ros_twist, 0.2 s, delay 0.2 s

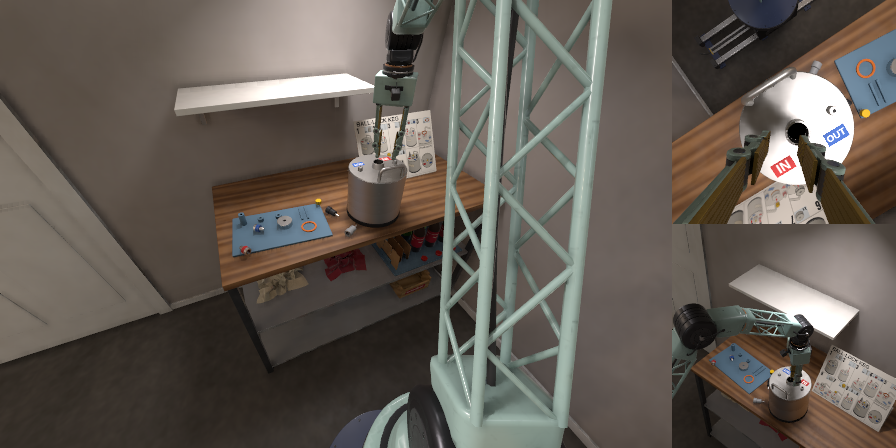R 755 -333 265, 0 0 -100, 67 75 0, 46. Camera 57 175 658, 69 -31 -66, -41 -91 0

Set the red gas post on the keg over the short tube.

twist: {linear: {x: -0.013, y: 0.248, z: -0.028}, angular: {x: 0.00, y: 0.00, z: -0.75}}
gripper: {position: 0.046}
